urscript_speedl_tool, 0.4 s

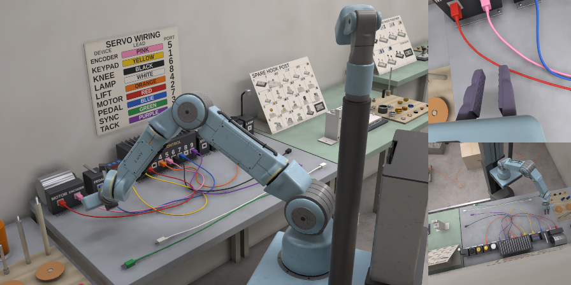R -396 817 1354, -47 64 60, 79 -1 62, 21. Base. Camera 1705, -1 41 91, 100 3 0

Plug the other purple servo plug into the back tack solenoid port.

speedl(in_tool([0.000, 0.000, 0.000, 0.00, 0.00, 0.00]), a=5)
rq_move(181)
set_base([-0.099, -0.228, -0.385])
